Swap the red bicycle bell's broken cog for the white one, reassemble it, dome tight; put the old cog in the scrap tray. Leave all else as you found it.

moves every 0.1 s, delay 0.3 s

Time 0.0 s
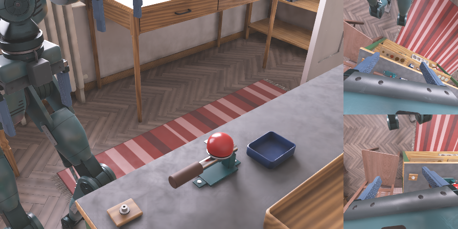C535 R436597386500600500562500578110e373555346 L465579457499600500563500578110e498536524

hold
B500501500
B501504499
B503507497
B505511495
B506515494
B507518493
B508521492
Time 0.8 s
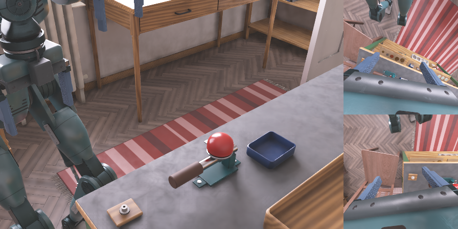C535 R437597387500600500563500578110e374555346 L467579457500600500563500578110e499536524

B509525491
B511528490
B512530488
B513532487
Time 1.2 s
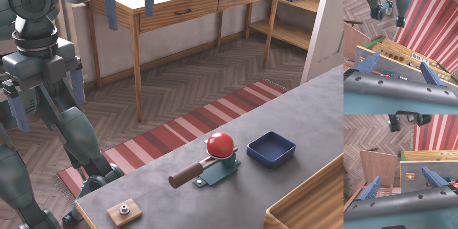C535 R442597389500600500564500577110e378555350 L473579459500600500565500576110e507536526

B513534487
B514535487
B515537486
B515538485
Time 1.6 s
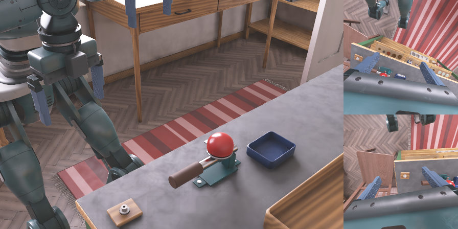C535 R451597394500600500567500574110e386555357 L485579463499600500567500574110e521536528

B515539485
B515539485
B516539485
B515538485
